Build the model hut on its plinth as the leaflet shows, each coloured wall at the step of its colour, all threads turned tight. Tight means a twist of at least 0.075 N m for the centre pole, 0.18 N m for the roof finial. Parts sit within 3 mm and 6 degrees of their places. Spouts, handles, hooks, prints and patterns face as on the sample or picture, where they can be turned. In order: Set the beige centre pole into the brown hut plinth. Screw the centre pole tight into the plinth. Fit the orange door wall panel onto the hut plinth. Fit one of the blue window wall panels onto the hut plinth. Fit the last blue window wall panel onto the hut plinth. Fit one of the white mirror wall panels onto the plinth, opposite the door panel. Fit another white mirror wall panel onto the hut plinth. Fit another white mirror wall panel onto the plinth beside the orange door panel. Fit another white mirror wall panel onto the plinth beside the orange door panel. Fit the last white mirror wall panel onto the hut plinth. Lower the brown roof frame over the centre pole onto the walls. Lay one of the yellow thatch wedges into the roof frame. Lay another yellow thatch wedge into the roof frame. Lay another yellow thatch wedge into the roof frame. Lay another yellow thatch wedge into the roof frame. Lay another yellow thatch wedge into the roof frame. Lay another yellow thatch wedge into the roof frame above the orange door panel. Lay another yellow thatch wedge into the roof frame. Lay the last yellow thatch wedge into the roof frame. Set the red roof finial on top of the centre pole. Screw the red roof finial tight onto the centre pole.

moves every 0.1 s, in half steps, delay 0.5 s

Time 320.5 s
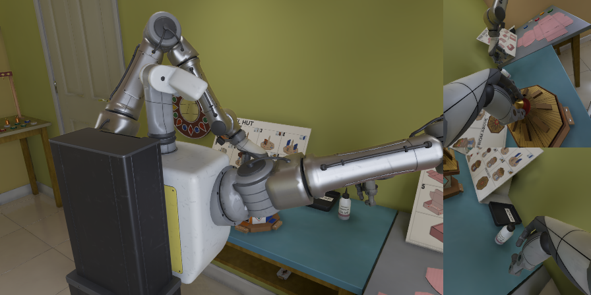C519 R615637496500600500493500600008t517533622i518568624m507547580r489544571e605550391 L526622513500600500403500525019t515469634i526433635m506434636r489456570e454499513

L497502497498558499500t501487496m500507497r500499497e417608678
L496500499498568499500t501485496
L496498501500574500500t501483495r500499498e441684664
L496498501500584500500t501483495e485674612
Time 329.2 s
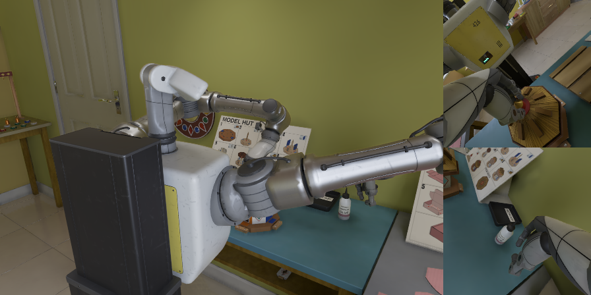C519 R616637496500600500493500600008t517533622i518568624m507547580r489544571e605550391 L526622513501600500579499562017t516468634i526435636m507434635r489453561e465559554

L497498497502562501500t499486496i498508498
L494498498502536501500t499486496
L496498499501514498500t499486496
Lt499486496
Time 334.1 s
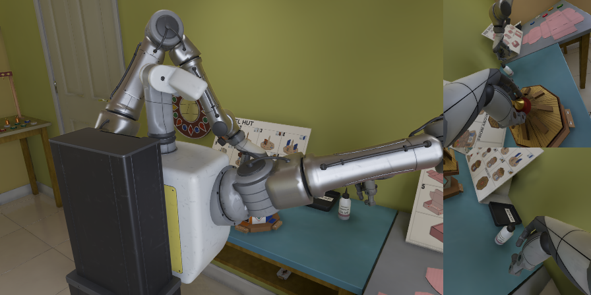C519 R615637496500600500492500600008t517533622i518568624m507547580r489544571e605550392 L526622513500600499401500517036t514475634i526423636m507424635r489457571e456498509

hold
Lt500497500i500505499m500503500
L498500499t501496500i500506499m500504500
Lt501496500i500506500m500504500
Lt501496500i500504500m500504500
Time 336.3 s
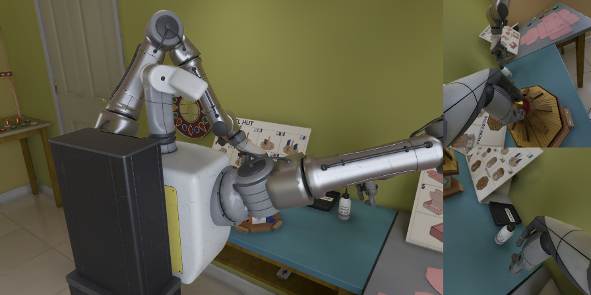C519 R616637495500600500493500600008t517533622i518568624m507547580r489544571e605550391 L526622512500600500403500524018t515469634i525435635m507434635r489457566e456498510

L499500502496610499500t500482495e542652562
L500502500496612501500t500483495m500508497r500498499
L501502498497614501500t500484495e591578495
L501500498499612502500t500484495
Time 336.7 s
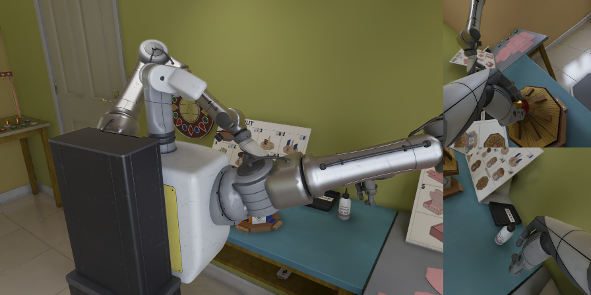C519 R615637496500600500493500600008t517533622i518568624m507547580r489544571e605550391 L526623512499600500422499563016t515469634i525438634m506435634r489456563e440520545

L501500496500598500500t499484495e587536472
L499500496500576500500t499484495i499509497
L498500495501546503500t499483495
L496500499501520503500t499483495m500505498
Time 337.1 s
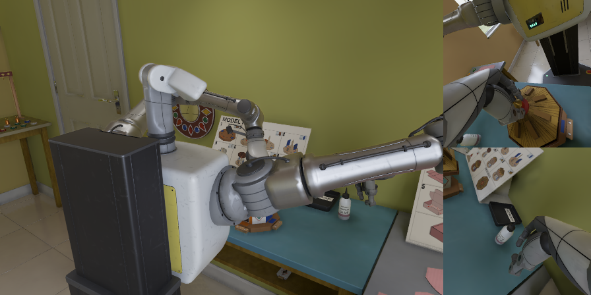C519 R615637495500600500493500600008t517533622i518568624m507547580r489544571e605550391 L525623512500600501488499599016t516467634i525436635m506434635r489454560e445551560

Lt499483494
Lt499483494
L496500499t499483494
L496500499501514498500t499483495
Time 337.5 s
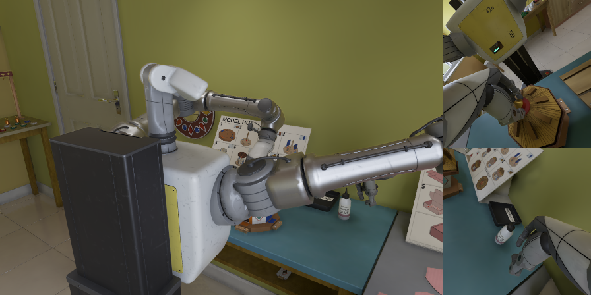C519 R616637495500600500493500600008t517533622i518568624m507547580r489544571e605550391 L526623512500600500557500582016t516468634i525435635m506436634r489453560e461558556

L496500499501530498500t499483495e522500487
L496500499501550498500t499483495
L496500499503570499500t498482495m501503499
L496502501502578501500t498482495e546496468
L496502501502580501500t498483495i498511497e544454454
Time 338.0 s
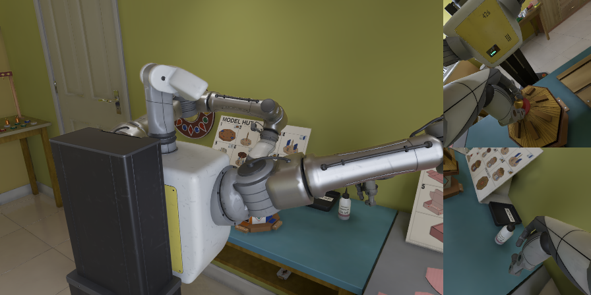C519 R616637495500600500493500600008t517533622i518568624m507547580r489544571e605550391 L526623512499600500560501580016t516468633i525435635m506437634r489453560e463559555

L495502502503570499500t498482495i499510497m501501499e534436453
L494502506501554498500t498483495e522450463
L495502507500532500500t498481494i499513496m500501500e512474479
Lt498481494e507496492
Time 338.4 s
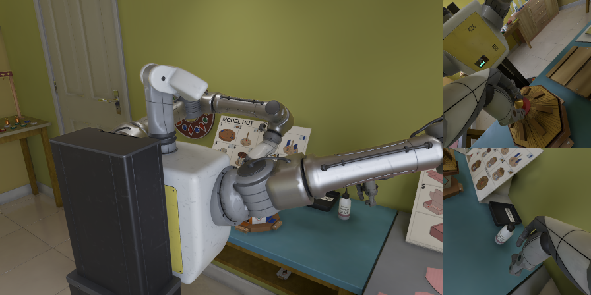C519 R616637495500600500493500600008t517533622i518568624m507547580r489544571e605550391 L526623512500600500583500556016t516468634i525434635m506437634r489453560e469560552

L497502508503504499500t498481494m500500501
Lt498481494
L495502507501502498500t498483495i499512497
Lt499492498i500506499
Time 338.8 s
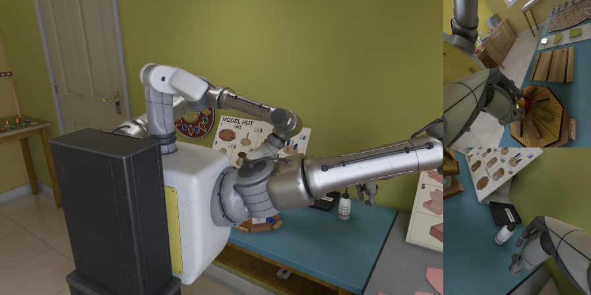C519 R616637495500600500493500600008t517533622i518568624m507547580r489544571e605550391 L526623511500600499599500510014t516467634i525433635m507440633r489453560e476550543

Lt500500499i500499500
Lt500501500m500499500
Li500498500m500498500
Li500498500m500497500
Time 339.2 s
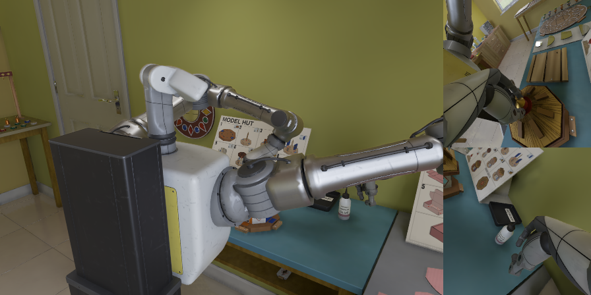C519 R615637495500600500493500600008t517533622i518568624m507547580r489544571e605550392 L526623512499600500600501505014t516467634i525433636m506441634r489453560e476549542

Lt500501500i500497500m500496500
Lt499505500i500492500m501490501r500501502
Lt499509499i501488500m501483501r500502505
Lt499507500i501493500m501482501r500503507
Lt500503500m500490501r500502507
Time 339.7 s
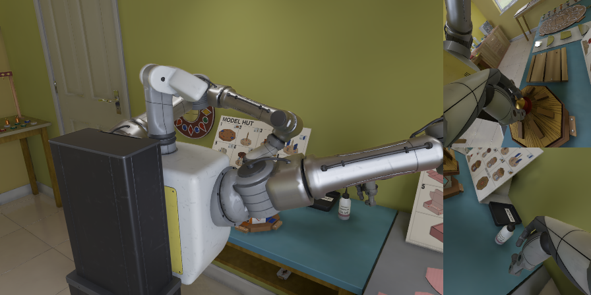C519 R615637495500600500493500600008t517533622i518568624m507547580r489544571e605550392 L525623512500600500600500505016t515470634i525433635m506441633r489453560e476549542

Lt500499500i500501500m500499501r500501505
Lt500498500m500503500r500500503
Lm500503500r500500502
L498496499
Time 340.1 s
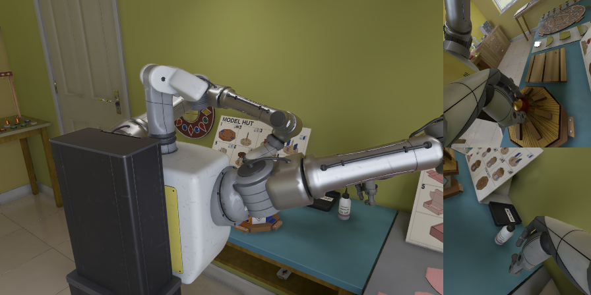C519 R615637496500600500492500600008t517533622i518568624m507547580r489544571e605550391 L525623513500600500600500505035t514476634i525423635m507427634r489455564e476549542

L498494499
L496494499
L496494499
hold
L497496501
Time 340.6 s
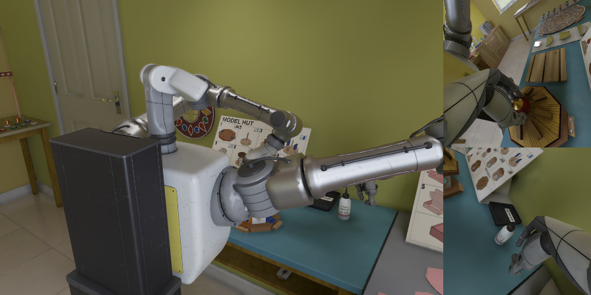C519 R615637496500600500493500600008t517533622i518568624m507547580r489544571e605550391 L525623512500600500600500504037t514476634i525423635m507422635r489457570e476549542

hold
hold
hold
hold
